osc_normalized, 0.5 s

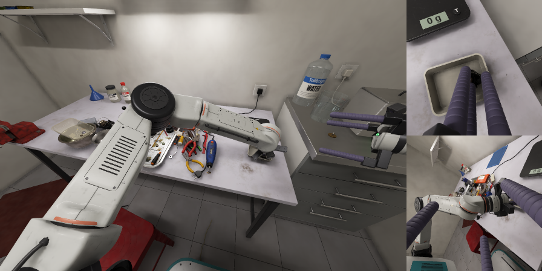R 545 -288 1053, 44 87 -24, 87 -48 -13, 116. L 677 -192 794, 54 -29 -79, -26 -95 17, 22. Camera 137 16 1313, 74 17 -65, 23 -97 0

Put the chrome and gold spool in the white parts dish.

[0.000, 0.000, 0.000, 0.000, 0.000, 0.000, -1.00, -0.070, 0.036, 0.116, 0.000, 0.000, 0.000, 0.61]
